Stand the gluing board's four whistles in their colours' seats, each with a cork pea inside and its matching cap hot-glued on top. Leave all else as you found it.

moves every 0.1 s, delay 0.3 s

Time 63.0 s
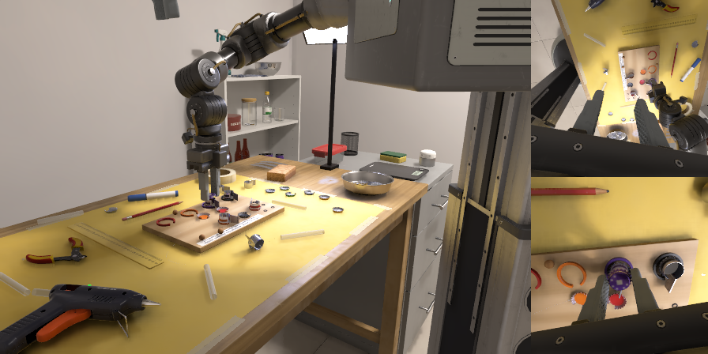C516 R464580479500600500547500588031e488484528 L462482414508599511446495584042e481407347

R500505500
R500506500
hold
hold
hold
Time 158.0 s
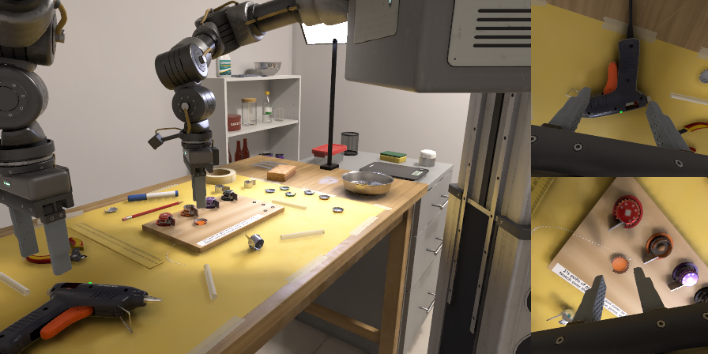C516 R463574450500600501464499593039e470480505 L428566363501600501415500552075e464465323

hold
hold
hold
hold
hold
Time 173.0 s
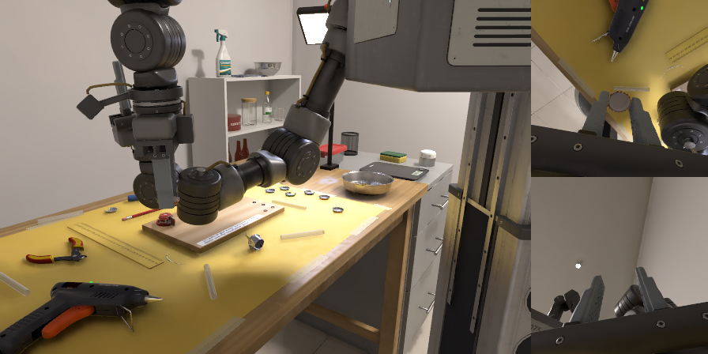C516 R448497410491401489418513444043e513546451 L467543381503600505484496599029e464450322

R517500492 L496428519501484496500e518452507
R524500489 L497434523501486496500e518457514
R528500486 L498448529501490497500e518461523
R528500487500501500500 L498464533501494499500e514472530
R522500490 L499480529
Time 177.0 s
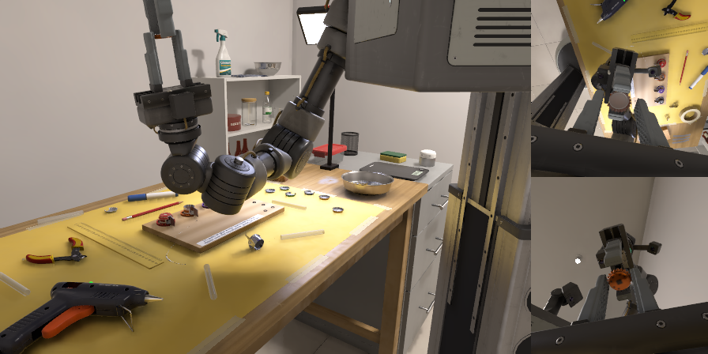C516 R463487401492401488418514444031e511546462 L463489402509599511447495584042e477411335

R468548506543496465500 L499487500
R472557511545497463500 L500492500
R477564516546497462500e494442584
R482569523546497462500
R488572532545498462500
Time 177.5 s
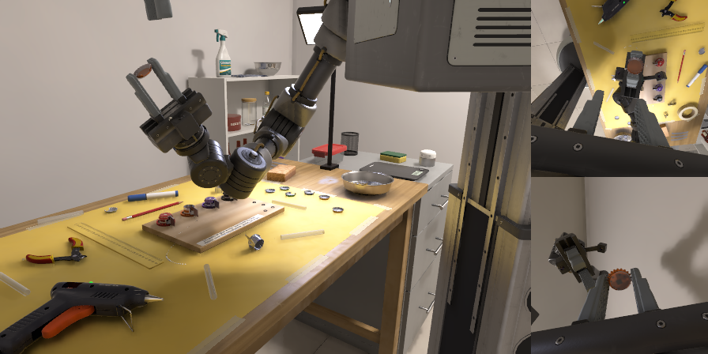C516 R452503402461425446435564459031e507537495 L462483401509599511447495584042e479407334

R494571541544500462500
R500569549543501462500
R506564556543502463500e473437517
R511559563543502464500e464441501
R514553569544503464500
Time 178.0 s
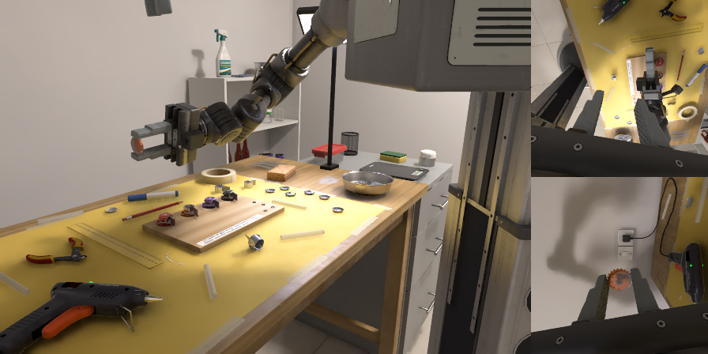C516 R444537414444515419490596525031e504508528 L462482401509599511447495584042e480407334

R518547575546504463500
R519539574543504466500
R517535562536504472500
R513532542525503481500
R508527519513501490500
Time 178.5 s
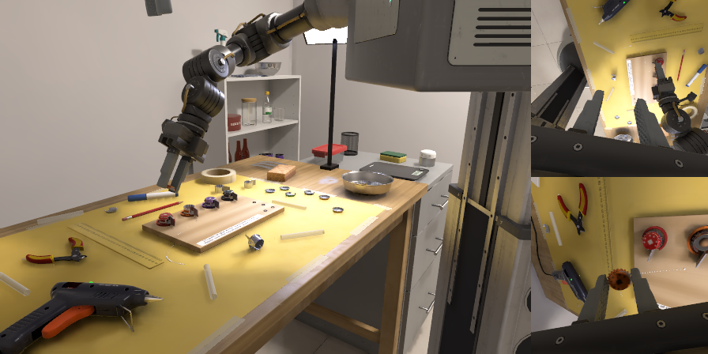C516 R449565446474589462538545580031e487483528 L463482401509599511447495584042e480407335

R504519504
R502510498
hold
hold
hold
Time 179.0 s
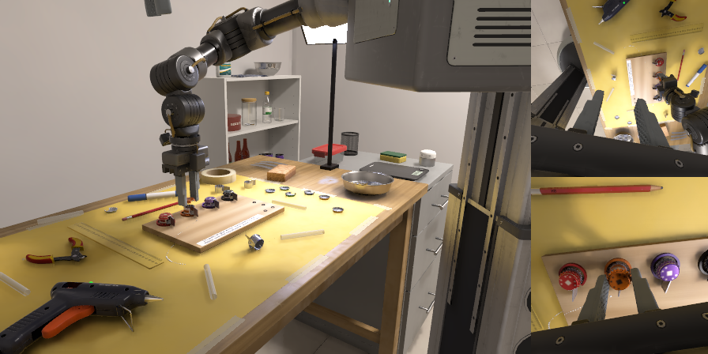C516 R453579466500600500548500587031e477483515 L462482401509599511447495585042e480407335

hold
hold
R500501499
hold
R500501499
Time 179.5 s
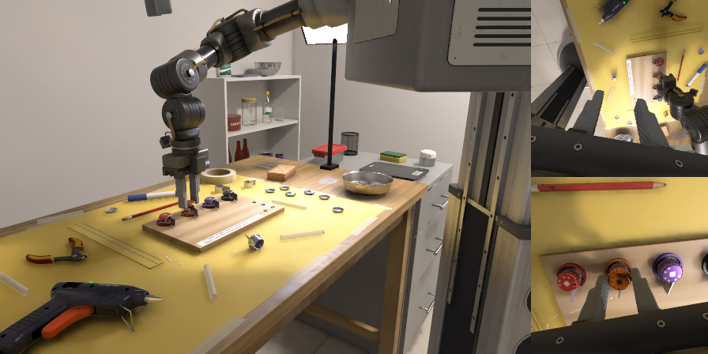C516 R453580465500600500548500588031e477483515 L462482401509599511447495584042e480407334

hold
hold
hold
R500501500
R500502500
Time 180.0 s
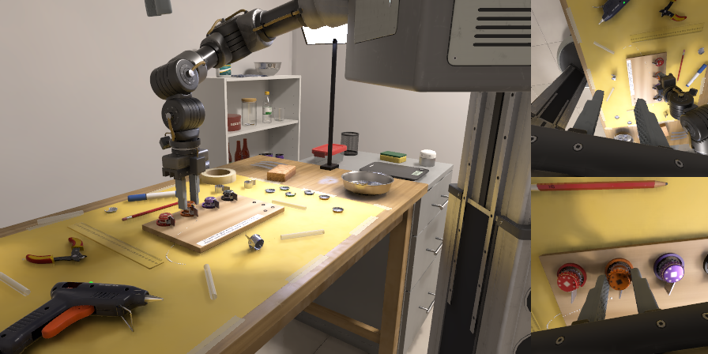C516 R453581465500600499548501588031e476484514 L462482401509599511447495584042e480407334

R500504500
R500505500
hold
hold
hold
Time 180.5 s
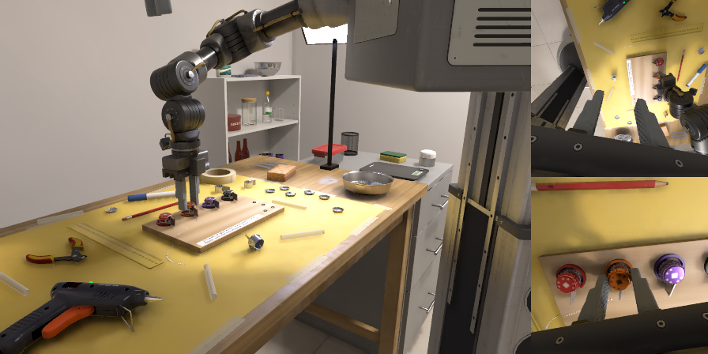C516 R453582465500600499548500588031e477484514 L462482401509599511447495584042e480407334

R500501499
R500503499500500500492
R500505500
R500505500
R500505500500500500504e498500497
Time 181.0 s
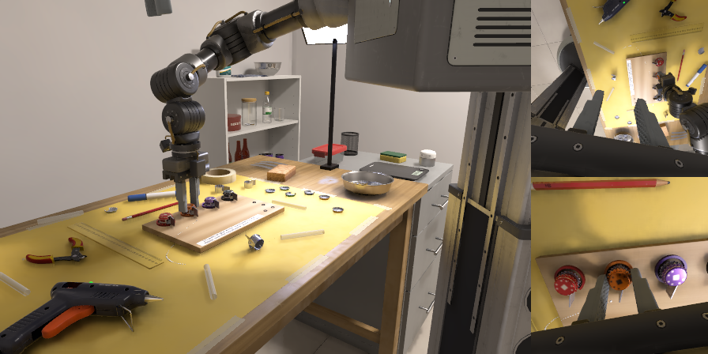C516 R453583465500600499548501588031e477485514 L462482401509599511447495584042e480407335

hold
hold
hold
hold
hold
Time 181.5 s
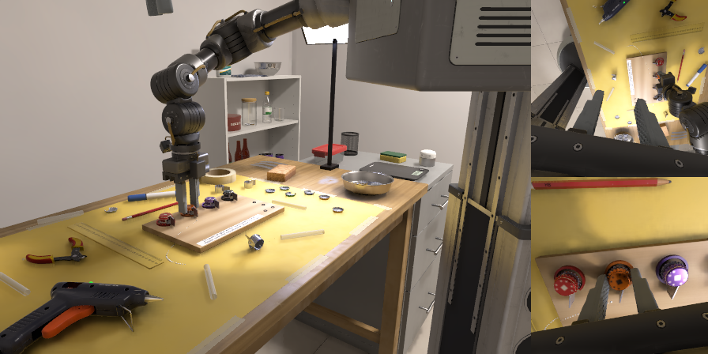C516 R453583465500600500548500588031e476484513 L463482401509599511447495585042e480407335

hold
hold
hold
R501503501
R501501501500500500511
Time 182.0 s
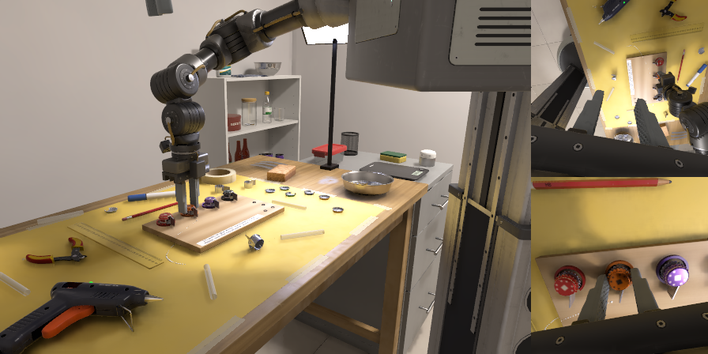C516 R453583465500600500548500588031e476484513 L463482401509599511447495584042e480407334

hold
hold
R500500500
R500498499
R500494499
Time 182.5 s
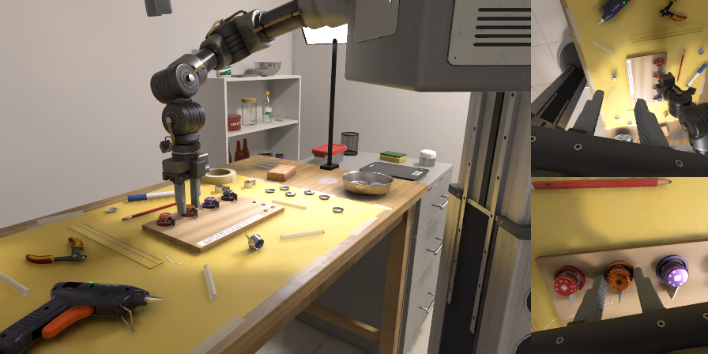C516 R453583465500600500548500588042e476484513 L462482401509599511447495584042e480407334

R500487500500500500505
R497476502
R493465504500500500517 L500500500
R484457509
R477454514500500499515e495460503
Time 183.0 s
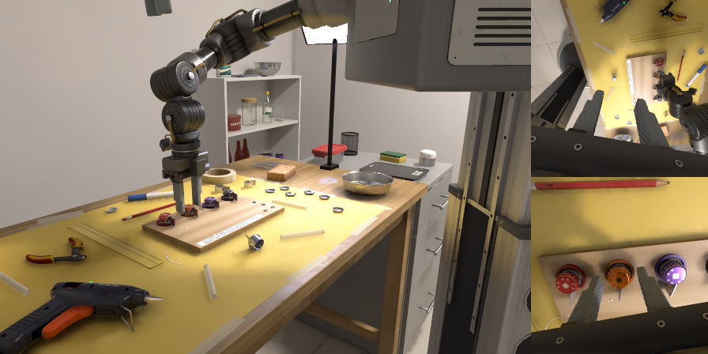C516 R453581465500600500548500588047e476483514 L462482401509599511447495584042e480407334

R475457515e496461502
R478463513500500500504e497465501
R485474509e499478501
R490483506e498484500
R495492503e498494500
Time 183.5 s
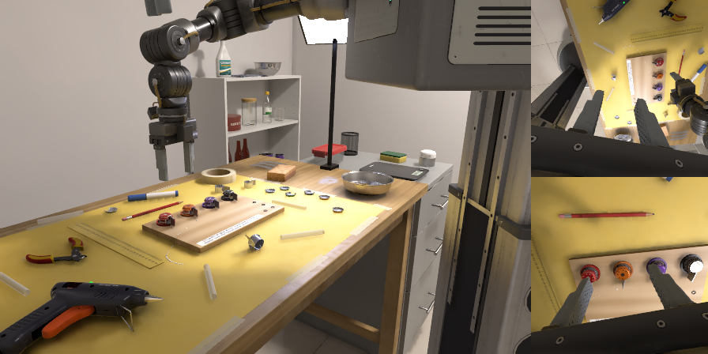C516 R445561470500600499548500588076e475468517 L462482401509599511447495585042e480407335

hold
hold
hold
hold
hold
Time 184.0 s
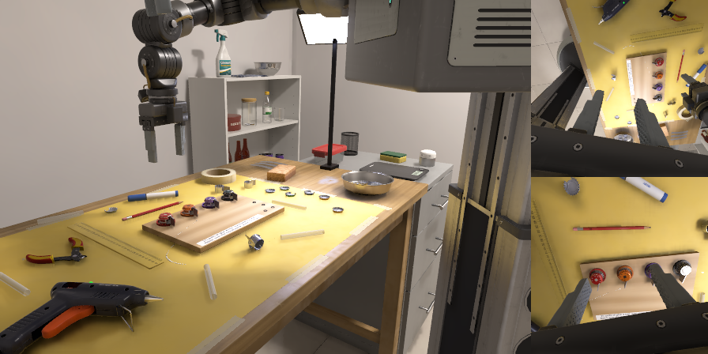C516 R440553472500600500548500588080e475461517 L462482401509599511447495584042e480407335

hold
hold
hold
hold
hold
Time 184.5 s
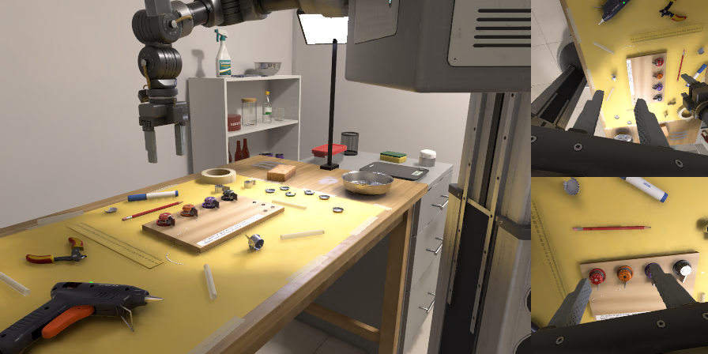C516 R440553472500600500548500588080e475461517 L462482401509599511447495584042e480407335

hold
hold
hold
hold
hold
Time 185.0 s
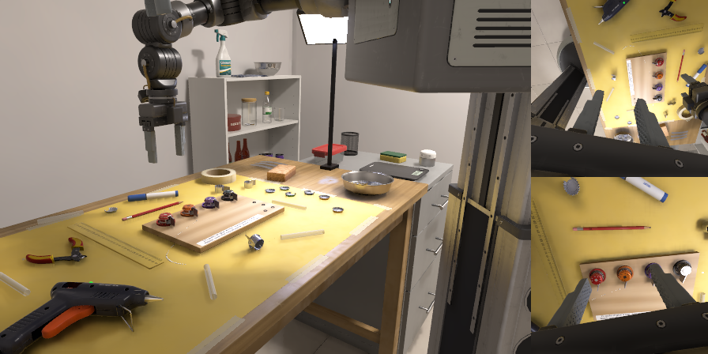C516 R440553472500600500548500588080e475461517 L462482401509599511447495584042e480407335

hold
hold
hold
hold
hold
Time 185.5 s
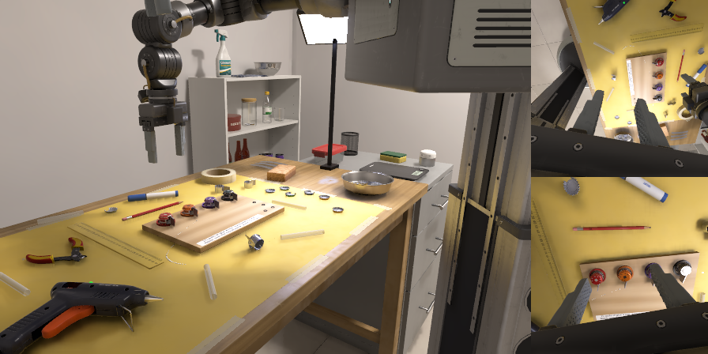C516 R440553472500600500548500588080e475461517 L462482401509599511447495584042e480407335

hold
hold
hold
hold
hold
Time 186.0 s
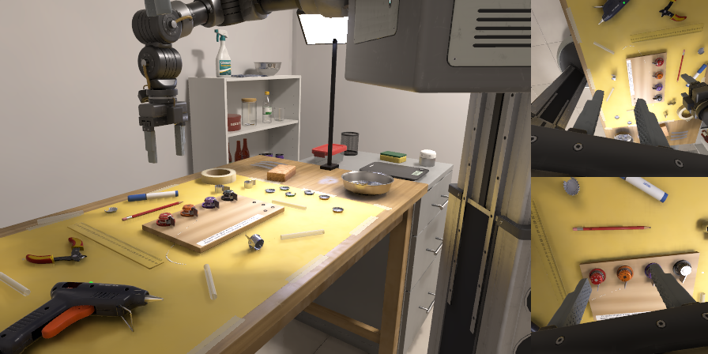C516 R440553472500600500548500588080e475461517 L462482401509599511447495584042e480407335

hold
hold
hold
hold
hold
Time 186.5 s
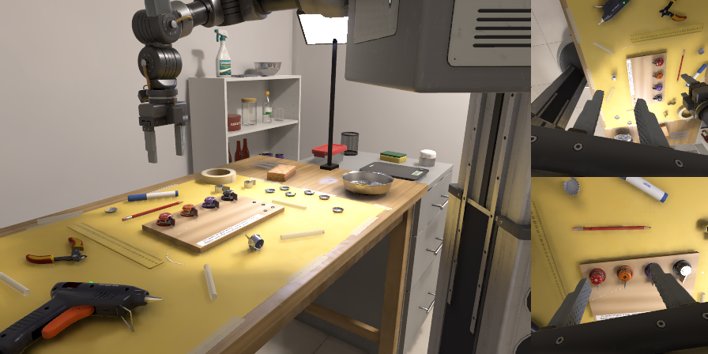C516 R440553472500600500548500588080e475461517 L462482401509599511447495584042e480407335

hold
hold
hold
hold
hold
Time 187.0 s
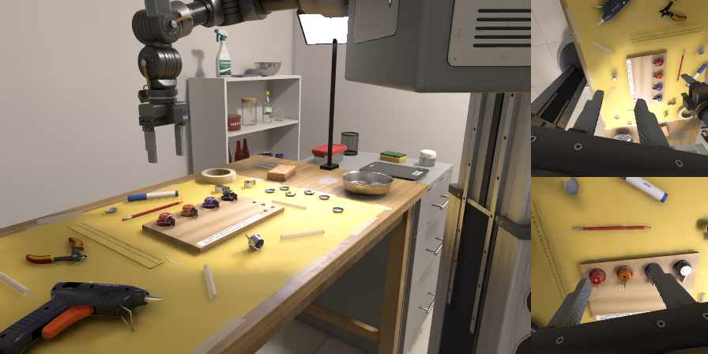C516 R440553472500600500548500588080e475461517 L462482401509599511447495584042e480407335

hold
hold
hold
hold
hold
